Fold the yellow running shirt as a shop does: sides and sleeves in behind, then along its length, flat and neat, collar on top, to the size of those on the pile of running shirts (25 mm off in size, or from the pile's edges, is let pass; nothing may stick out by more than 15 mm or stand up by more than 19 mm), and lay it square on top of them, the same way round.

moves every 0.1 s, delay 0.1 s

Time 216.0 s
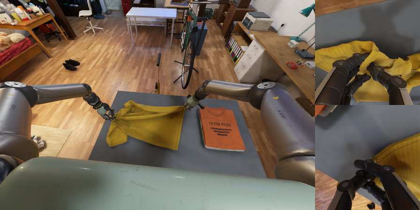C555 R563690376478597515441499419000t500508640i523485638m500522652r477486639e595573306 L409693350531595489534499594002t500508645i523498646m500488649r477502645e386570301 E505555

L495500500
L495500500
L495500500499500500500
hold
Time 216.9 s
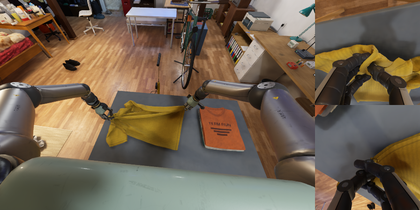C555 R563690376478596515441499419000t500508640i523485638m500522652r477486639e596573306 L406694350532594488534500594002t500509645i523498646m500488649r477502645e387571302 E505555

L500499499
R504500499 L499499499
R507500498 L497499500500500499500
R508501498 L496499500
R508501498 L497499500
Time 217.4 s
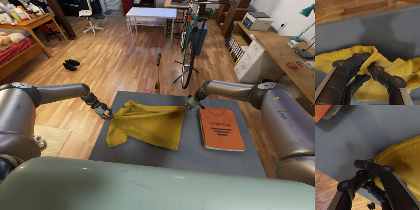C555 R565690376478597515441499419000t500508640i523485638m500522652r477486639e596574306 L405694351533594488534500594002t500509645i523498646m500488649r477502645e388572302 E505555

R508501498 L497499500
R509500498 L497499501500500499500
R509500498 L497499501
R509501498 L496499500
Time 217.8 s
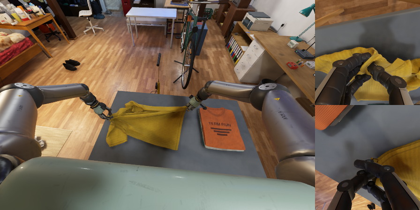C555 R568691376478596515441499419000t500509639i523485638m500522652r477486639e597574305 L404694351534593488534500594003t500509646i523498646m500489649r477502645e388573302 E505555

R508501498 L496499500
R508501498 L497499500500500499500
R509500498 L496499500
R508500498 L496500500
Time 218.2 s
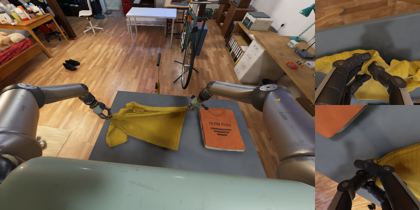C555 R571692376478597515441499419000t500508640i523485638m500522652r477486639e598575305 L402694352535593488534499594003t500510646i523498646m500489649r477502645e389573303 E505555

R505500499
hold
hold
L500498498500499500500
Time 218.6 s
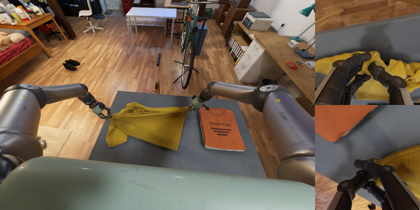C555 R573692376478596515441499419000t500509639i523485638m500522652r477486639e598575304 L401695352535593488534499594003t500510646i523498646m500489649r477502645e390574303 E505555

hold
L501499498500500500500
L501499499
R501498499 L501498499
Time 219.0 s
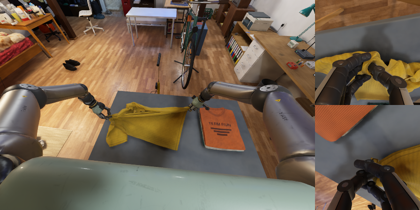C555 R573692376478597515441499419000t500508639i523485638m500522652r477486639e598575305 L401695352535593488533499594003t500510646i523498646m500489649r477502645e390574303 E505555

hold
R501498498e500503501 L500498498e500502502
Re503504501 L500498498e498504501
Re504505501 Le496505500
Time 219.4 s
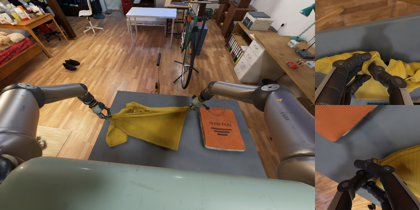C555 R573691376479597515441499419000t500508640i523485638m500522652r477486639e599573304 L401693352535593488534500594003t500510646i523498646m500489649r477502645e389573303 E505555

Re505506501 Le496505500
Re505507500 Le496506500
Re504506500 L500497499e496506500
Re503506501 Le497507500
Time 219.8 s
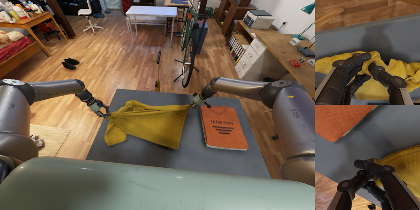C555 R573683376479596515441499419000t500509639i523485638m500523652r477486639e602568304 L401686352535593488533499594003t500510646i523498646m500489649r477502645e386567302 E505555

Re503507501 Le498507500
Re503507500 Le498507500
Re502507500 L501499498e497507499
R501499499e502507500 Le498508499
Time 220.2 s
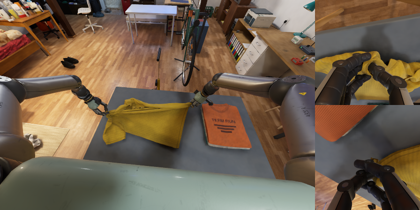C555 R573676376478596515441499419000t500508639i523485638m500522652r477486639e605563303 L401678352535593488533499594003t500510646i523498646m500489649r477502645e383562300 E505555

Re501508500 Le498508500
Re501507500 L500499499e499508501
R501500498e501507500 Le499508500
Re500505501 Le500505501
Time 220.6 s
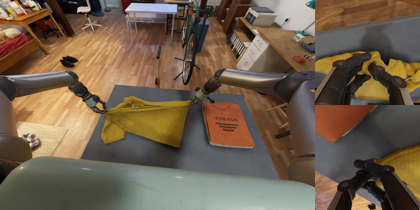C555 R573670376478596515441499419000t500508640i523485638m500522652r477486639e607559303 L401672352535593488533499594003t500510646i523498646m500489649r477502645e381558298 E505555

hold
hold
hold
hold
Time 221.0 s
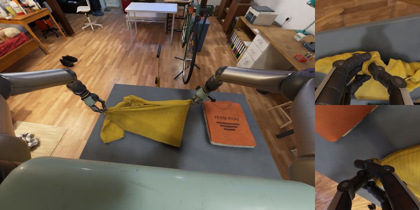C555 R573667376478597515441499419000t500509639i523485638m500523652r477486639e608557302 L401669352535593488533499594003t500510646i523498646m500490649r477502645e380557298 E505555

hold
R500501502 L500500502
R500502504500499500500 L500500505500499500500
R499503506500498500500 L500501509500497500500e509509507
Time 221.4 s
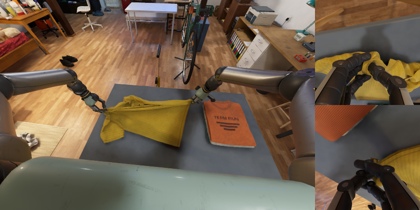C555 R572668377478596515441499419000t500508639i523485638m500522652r477486639e607558303 L401670353535593488533499594003t500510646i523498646m500490649r477502645e380557298 E505555

R499504509501498500500 L499501511500496500500e510512509
R498505510501497500500 L499502511499497501500e514512513
R499506509 L499502512500497501500e514509512
R499506509500498499500 L499503513500497500500e517508513
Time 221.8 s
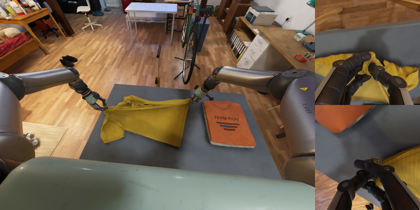C555 R572670381478596514444500417000t500509639i523485638m500522652r477486639e603560305 L400671358536593489529501596002t500510646i523498646m500490649r477502645e384560301 E505555

R499505509500497499500 L499503512500497500500
R498507509500497500500 L500505511500496500500
R498507509501498500500 L500506511500496500500
R498506508501498500500 L500506510501497501500
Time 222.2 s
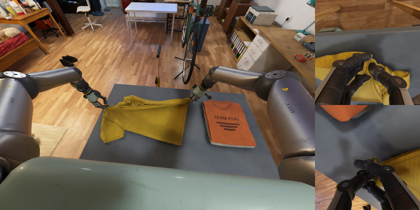C555 R571673385478597513447500415000t500509639i523485638m500522652r477486639e595564308 L399673364537593490523501597002t500510646i523498646m500490649r477502646e390564306 E505555

R499507508500497500500 L501506510501497501500
R499508508500497500500 L500506510500496500500
R498507507 L500507509500497500500
R499505505501499500500 L501505507501498500500
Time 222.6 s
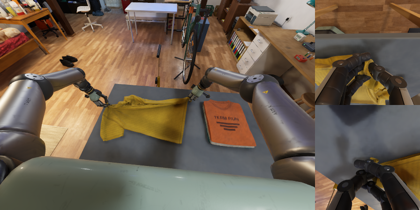C555 R570677389477597512451500413000t500508639i523485638m500522652r477486639e587569311 L399677369537593492519501598002t500510646i523498646m500490649r477502646e396569309 E505555

R499503503501498500500 L502503504
R500501500
L501499499500499501500
L501499498
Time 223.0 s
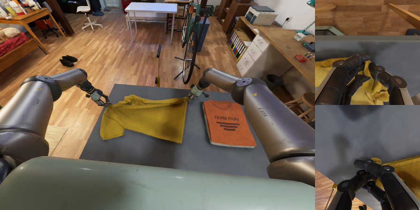C555 R569678391477597512452500412000t500509639i523485638m500522652r477486639e581573311 L399678371537593493517500598002t500510646i523498646m500490649r477502646e400572311 E505555

hold
hold
hold
hold
L502499497
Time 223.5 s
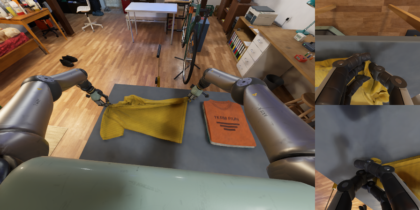C555 R569679391477597513452500412000t500508639i523485638m500522652r477486639e581573311 L399679372536593493517501599002t500510646i523498646m500490649r477502646e401572311 E505555

hold
hold
hold
hold
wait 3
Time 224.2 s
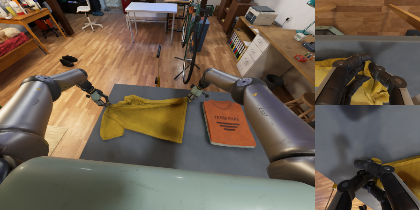C555 R569679391477597513452500412000t500509639i523485638m500523652r477486639e581573311 L399679371536593493517501599002t500510646i523498646m500490648r477502646e400572311 E505555

hold
R500500498t500513490i500502501m500467487r500501501 Lt500497499i500498501m500505498r500497501
Rt500499498i500517507m500481492r500517506 Lt500507500i500487502m500495500r500485503
Rt500474506i500541510m500505496r500540509 Lt500523500i500473502m500479499r500475502
Rt500452507i500545507m500517495r500545507 Lt500528499i500471500m500473498r500464500
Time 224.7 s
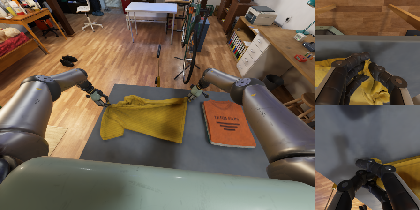C555 R569679392477597512452500412000t500507639i523492642m500522651r477493642e581573311 L399679371536593493517501599006t500512646i523492647m500488648r477496647e400572311 E505555

Rt500451505i500541502m500520495r500545502 Lt500526499r500470499
Rt500466501i500525499m500520496r500534498 L501498497i500482499m500484499r500476499
Rt500482498m500513497r500525497 Lr500488499
Rt500495497m500509498r500517497 Lr500495500
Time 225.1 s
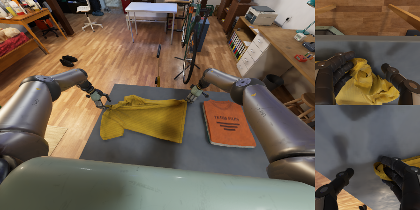C555 R569679392477597513452500412063t500460647i523537647m500541646r477541646e581573311 L399679371536593493517501599058t500539646i523465647m500463647r477462647e400572311 E505555

Rt500499499i500502500m500504499r500509498 Lr500499500
Rm500496501r500503499
Rm500494502r500492502
Rm500494502r500489502
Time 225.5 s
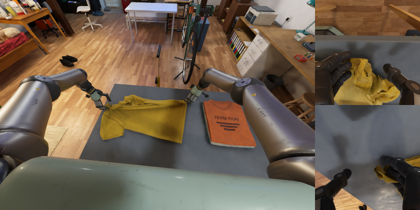C555 R569679392477597513452500412070t500458645i523540646m500545645r477552644e581573311 L399679371536593493517501599063t500541645i523460647m500460647r477460647e400572311 E505555

Rm500496501r500489502
hold
hold
hold
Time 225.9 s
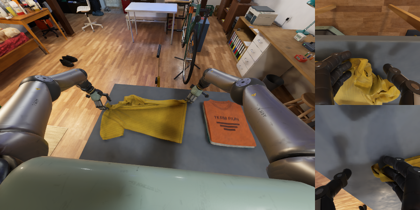C555 R569679392477597513452500412065t500458645i523540646m500540646r477541646e581573311 L399679371536593493517501599063t500541645i523460647m500460647r477460647e400572311 E505555

hold
R502492497499500499500 L501492498500499501500
R503484496499500498500 L500484498501498502500
R503477494499500498500 L499476495501497503500
R503472489498500497500e511480500 L498472492501497505500
